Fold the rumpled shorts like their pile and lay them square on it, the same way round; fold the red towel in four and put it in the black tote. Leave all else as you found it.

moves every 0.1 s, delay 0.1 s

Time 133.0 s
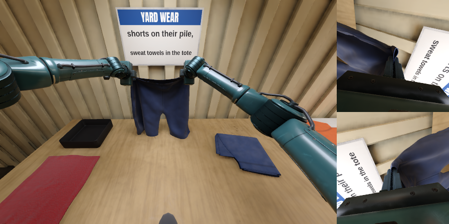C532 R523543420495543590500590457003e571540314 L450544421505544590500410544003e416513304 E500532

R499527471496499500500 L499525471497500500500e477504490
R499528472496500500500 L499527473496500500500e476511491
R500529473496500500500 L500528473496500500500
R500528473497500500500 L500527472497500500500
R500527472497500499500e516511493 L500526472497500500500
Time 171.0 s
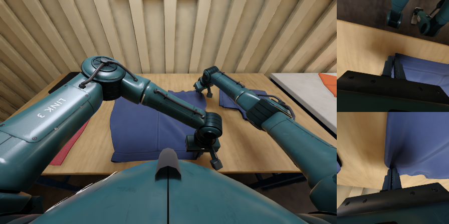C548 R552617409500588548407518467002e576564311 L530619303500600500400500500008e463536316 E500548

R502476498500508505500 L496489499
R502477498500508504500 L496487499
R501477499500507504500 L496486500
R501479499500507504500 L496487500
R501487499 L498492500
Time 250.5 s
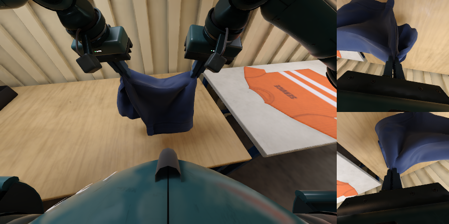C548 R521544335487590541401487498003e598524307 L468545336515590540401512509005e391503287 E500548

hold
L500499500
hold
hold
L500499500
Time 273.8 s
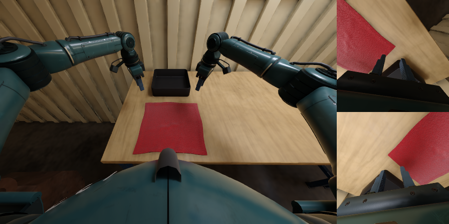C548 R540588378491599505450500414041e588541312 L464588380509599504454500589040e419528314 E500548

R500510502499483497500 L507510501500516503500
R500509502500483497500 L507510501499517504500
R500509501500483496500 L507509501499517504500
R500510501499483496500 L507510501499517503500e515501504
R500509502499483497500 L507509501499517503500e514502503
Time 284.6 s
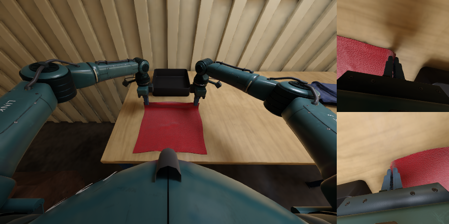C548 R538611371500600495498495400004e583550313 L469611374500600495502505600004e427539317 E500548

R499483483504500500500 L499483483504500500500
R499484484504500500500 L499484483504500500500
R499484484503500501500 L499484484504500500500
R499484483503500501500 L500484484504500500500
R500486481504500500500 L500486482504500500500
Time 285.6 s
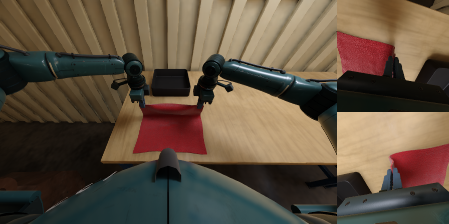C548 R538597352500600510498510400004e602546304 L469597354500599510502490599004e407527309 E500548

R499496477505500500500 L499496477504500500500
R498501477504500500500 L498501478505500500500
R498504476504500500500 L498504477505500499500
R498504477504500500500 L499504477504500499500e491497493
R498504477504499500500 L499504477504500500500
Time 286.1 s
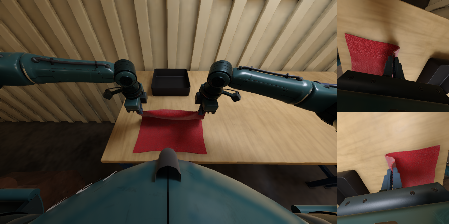C548 R537595339500598518498518402004e608546300 L468595342500598519502481598004e400525305 E500548

R498505477504500499500e507499495 L499504477505500500500
R498508478504500499500 L498507479504500500500
R498511480504500500500 L498512480503500500500
R499514480503500500500 L499514481503500500500
R499514480503500500500 L499513481504500500500
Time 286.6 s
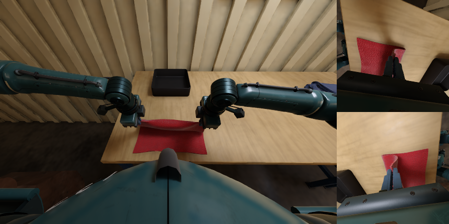C548 R537599327501597526498526403004e611547297 L468599330501597526502474597004e397526302 E500548

R498513480503500500500 L498513480503500500500
R498513481503500500500 L498513481503500500500
R499514484503500500500 L499513484503500500500
R499513487 L500513487503500500500
R499513487502500500500 L500513487502500500500
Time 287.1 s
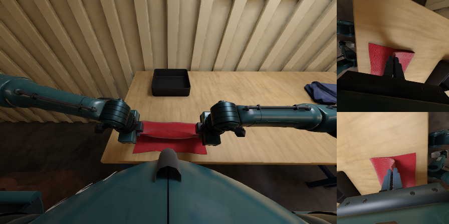C548 R536606318500595532498532405004e611552295 L467606320500595531502469595004e396530302 E500548

R499513487503499499500 L499513487502500500500e501508502
R500513487 L499513488503500500500e503508503
R500512489502500500500 L500512489503500500500
R500507493 L500507493
R500503497501500500500
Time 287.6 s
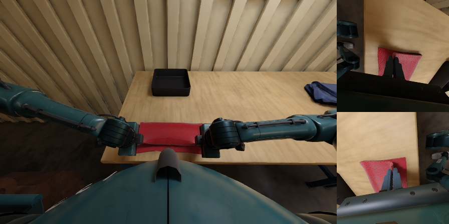C548 R535613311501594535498535406004e611557294 L467613314500594535502465594004e397535304 E500548

hold
hold
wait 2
R501499500 L499499499
R502499499 L498499498
R503498498 L498499498
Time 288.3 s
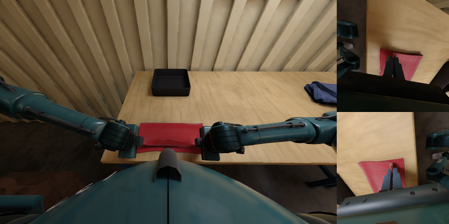C548 R536614310501593536498536407004e611558293 L466614312500593535502465593004e397536303 E500548

R504498498 L498498498
R504498498 L498498497
R504499498 L498498497
hold
L498500500
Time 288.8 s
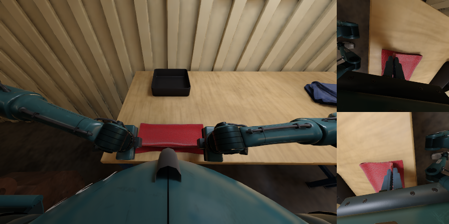C548 R537613309500593536498536407004e613557292 L466613311501593536502464593004e396536303 E500548

hold
hold
R501502499 L499502499
R501504498 L499504498
R501505497 L499506498
R501505497 L499506497
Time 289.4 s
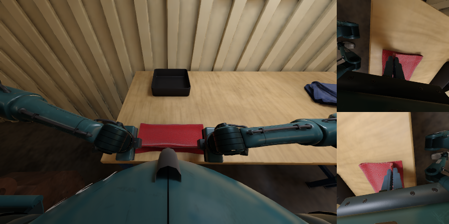C548 R537614309500593536498536407004e613558291 L466614311501593536502464593004e396536303 E500548

R501505497 L498505497
R501505497500500499510 L498505497500500500510
R501504499500500499505 L499503499500500500505
R501502500499500500509 L499501500499500501507
R500500496497500500500 L500500497497500501500
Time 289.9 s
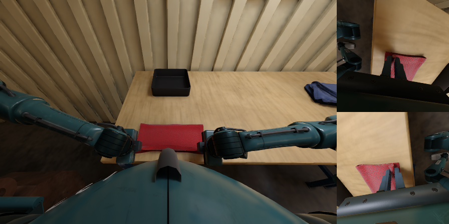C548 R537616307501593536498536407009e613559291 L465616310501593535502464593008e396538303 E500548

R500499493495500500515 L500500492495500500513
R499500491495500500500 L500500490495500500500
R499500491495500500508 L500500490495500500508
R499500490494500500500 L500500491494500500500
R500499491494500500506 L499500492494500500506
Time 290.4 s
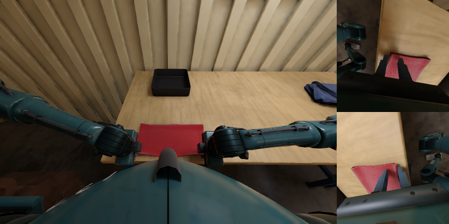C548 R537616304501596528498528404032e613559291 L465616306500596528502472596032e396538303 E500548

R500498493494500501500 L499498494494500500500
R500497496495500501500 L500496496495500500500
R500497498
hold
L500500499
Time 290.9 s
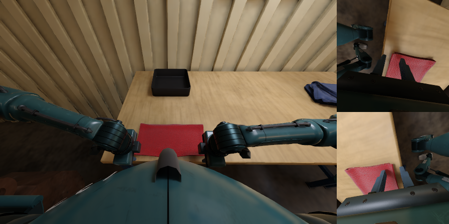C548 R537615301500598519498519402038e613558291 L465615303501598519502481598038e395536302 E500548

hold
hold
hold
R501493502498500500503 L499493502498500500503
R502485503497500500500 L498486503497500500500
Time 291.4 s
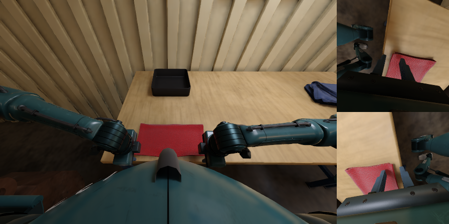C548 R537615301500598519498519402038e613558291 L465615303501598519502481598038e395536302 E500548

R503482504496500500500 L497482504497500500500
R503481504496500500500 L496481504496500501500
R503478508496500500500e502483503 L494478508496500501500e492481492
R503474511496501500500 L490474511496500500500
R503472512496501500500 L488473512495500500500
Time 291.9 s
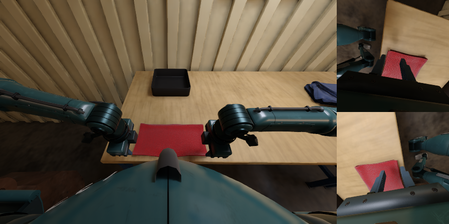C548 R539602304500599511498511401041e615549292 L462602306500599511502489599041e390527297 E500548

R504474511496500500500 L489475511495500501500
R503484507 L494484507
R501495502499500500500
R500500500
hold
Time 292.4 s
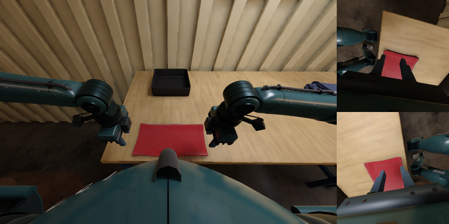C548 R540595307500600507498507400041e615545292 L459595309500600507502493600041e387523294 E500548

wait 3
R500501500 L499501501
hold
L500500500
hold
hold
R489501499500507501504 L500500507499507500504
R478501499500513501500 L500501513498514500500
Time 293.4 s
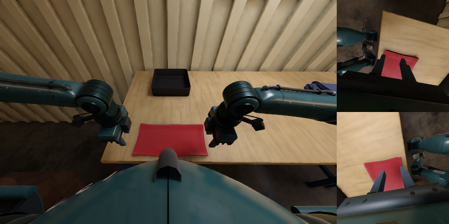C548 R540595307500600507497507400041e614546294 L459595310500600507503493600041e388524294 E500548

R473502500500515501500 L500502515498517500500
R473502501500516501500 L501501515498518500500
R473502500500516501500 L501501515498518500500
R473501500500516501500 L501501515499518500500e504498504
R473502500500516501500 L500501515499517500500
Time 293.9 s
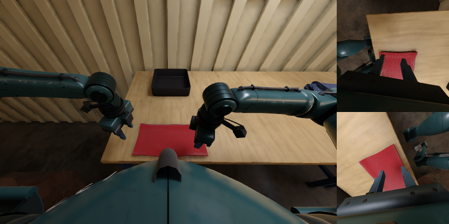C548 R527596307500600508471507405045e603548303 L459596317501600503532497595045e389524295 E500548

R474502500500516502500 L500501515498517500500
R474502500500516502500 L500501515498517500500
R473501500500516501500 L501501515499518500500
R473501500500516501500 L500501515499518500500
R473502500500516501500 L500501515498517500500
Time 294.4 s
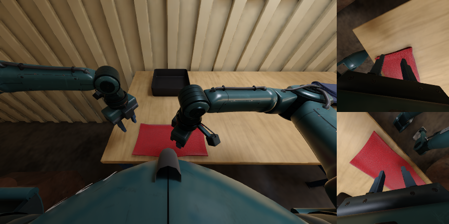C548 R513597307500600508444507418045e588552311 L460596325502600500561499580045e391525298 E500548

R474502500500515501500 L500501515498517501500
R474502500500515501500e473502507 L500501515498517501500
R474501500501516502500e475500506 L500501514498517500500
R473502501501516502500 L501502514499517500500
R473504501500516501500 L503504510499516499500
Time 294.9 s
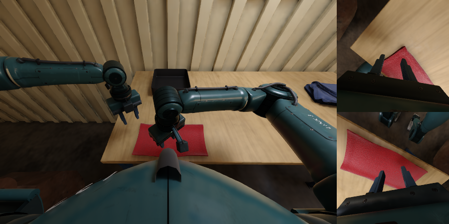C548 R498598307500600509422506438045e572553315 L460597333500600495583502556045e395526301 E500548

R473506502500516500500 L505506505499515498500e505501504
R473506503501516500500 L506507503500514497500
R473506503501516500500 L507507503500513497500
R474506502501516500500 L507507503500513497500
R474506503501516500500 L506507503500514497500
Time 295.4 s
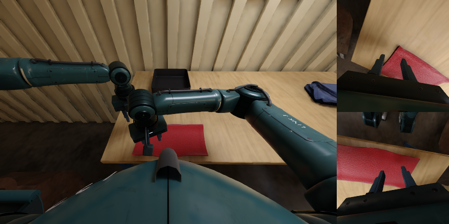C548 R484600308503600509407506464045e557556316 L462600337502600494595500531045e398528304 E500548

R473506503501516499500 L506507502500514497500
R473506503502516499500 L507507502499513497500
R473507502502516500500 L507507503499513497500
R476507502501515500500 L506508503500513497500
R485511502501509500500 L504512501500508497500
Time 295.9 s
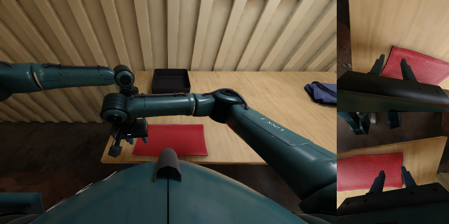C548 R469604309507599510400507494045e541558314 L466603338506599492600495506045e400531306 E500548

R494515501500503499500 L501516500
R500518500 L500518500500500499500e501506501
R500517500500500499500 L500516500500500498500
R500510500 L500509500
L499504500
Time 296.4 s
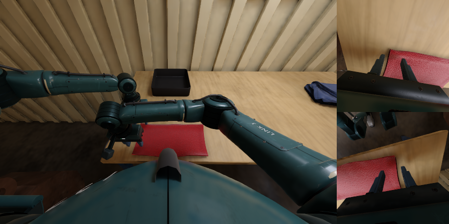C548 R465612310510599510400509503045e536561311 L467612338509599491600490499045e401536306 E500548

R501500500
hold
R500501500 L500500500
R499505500 L500504500
R499510500 L500509500
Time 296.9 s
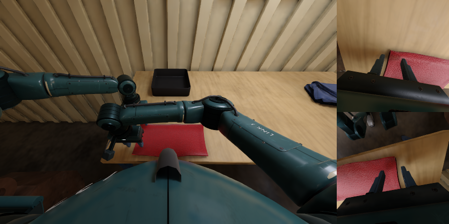C548 R465612310509599510400509503045e536561311 L467612338509599491600490499045e401536306 E500548

R500512500 L500512500
R500512500 L499512500
R500509500e499500500 L499510499
R500506500 L500507500
R500506500 L500505500
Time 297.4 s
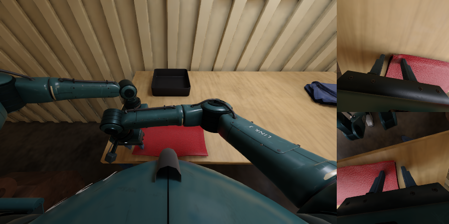C548 R465618310510599510400509503045e536563310 L466618338509599491600490499045e401539306 E500548

R500507500500500500500 L500505500
hold
L500504501
hold
hold
R501506500500500500494 L501504501500500499495
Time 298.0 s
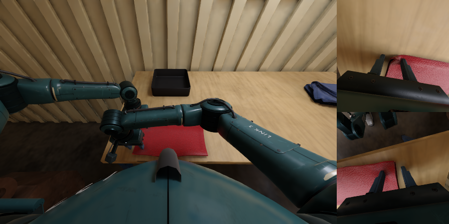C548 R465618310510599511401510503045e535563311 L466619339509599491600491499045e401540307 E500548

R503505500500500499488 L503504500500500499489
R504505500499500498500 L503504500500500498500
R504505500499500498492 L503504500500499498494
R504505500500501498500 L504504500499499498500
R503505500500501498492 L503504500499500498492
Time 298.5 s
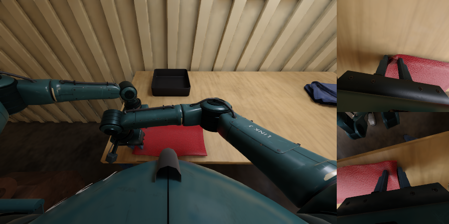C548 R466618310513599511401513503028e535563311 L468619339512599492599488499028e401540306 E500548

R504505500499500498500 L504504500500500497500
R503505500499500498494 L503504500500500497495
R505505500500501497500 L504504500499500497500
R504505500500501497494 L503504500499499497494
R504505500 L503504500
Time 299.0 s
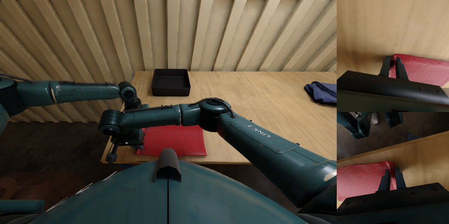C548 R468618310518598511402518504012e534562310 L470619339518598491598482499013e400541306 E500548

R504505500500500499494 L502504500500500500495
R504505500500500500494 L503504500500500500495
hold
hold
hold
L500504500500500500490
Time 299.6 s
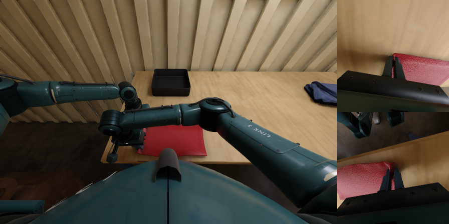C548 R469618310519598511402519504009e534562311 L471619339519598491598481500006e400542306 E500548

hold
hold
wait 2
R504501500499500501500 L502500500500500502500
R506497500499500503500 L504496500500500504500
R506493499500500504500 L505492500500501504500e510491507
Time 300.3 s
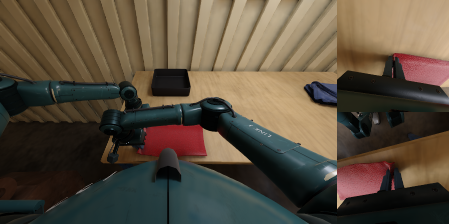C548 R470617310518598510402518504009e535562311 L471618338518598491598482500005e401541306 E500548

R506490499500499504500 L505488500500501504500
R508484500500499504500 L508483500500500505500
R509480500500499505500 L510480501500500506500
R506486499500500504500 L507487500
L502495500
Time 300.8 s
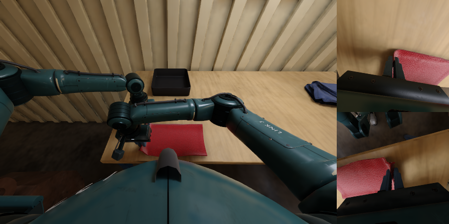C548 R473610310509599511400509503008e543561313 L475610338509599491600491499005e406536309 E500548

R500500500
hold
R502499500 L501499501501500501500
R507492500500500502500 L507492501501501503500
R512484499500499505500 L513485500500501505500
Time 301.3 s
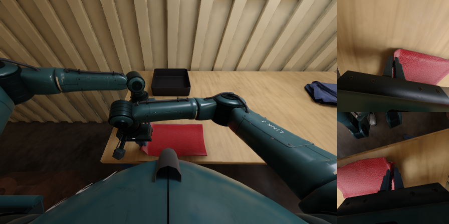C548 R474609310509599511400509503008e545560314 L476609338508599491600492499005e407535310 E500548

R516480499500499506500 L516480500500500506500
R516481499499499506500 L516481500500500506500
R517484499499500505500e525495502 L517485500500501506500
R519488498500500505500e527495501 L520488499500501506500
R520490498500499505500 L521490499501500505500
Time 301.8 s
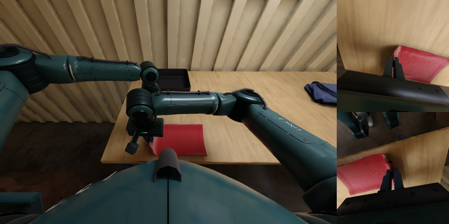C548 R483600309498599511400498502008e557559315 L485600338498600491600502498005e417530314 E500548

R519491498500499504500 L519491499501500504500
R512495498 L511495500
R504499499 L503499500500500502500
L500500500500500501500
hold
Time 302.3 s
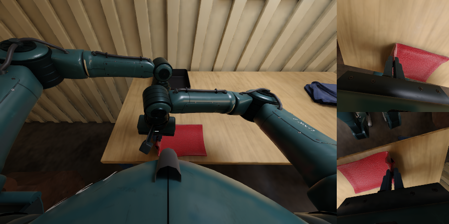C548 R490597309494599511400494501008e567558315 L491597337493599491600507498005e426528316 E500548

hold
B500496500
R500500500500500501500 B500489500
B500481500
R501500499 B499474500
